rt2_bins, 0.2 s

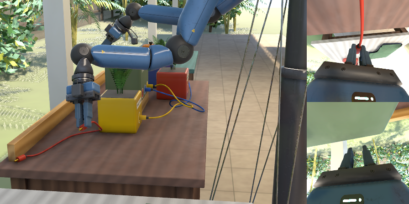R 704 204 1091, 56 36 -74, -55 84 -1, 30. L 267 676 957, -37 33 -87, -88 -41 22, 16. Base. Camera -718 1469 1361, 64 -72 -26, -75 -66 -1

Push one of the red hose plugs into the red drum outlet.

0 121 138 119 129 129 129 174 109 130 152 119 140 102 255 128 128 128
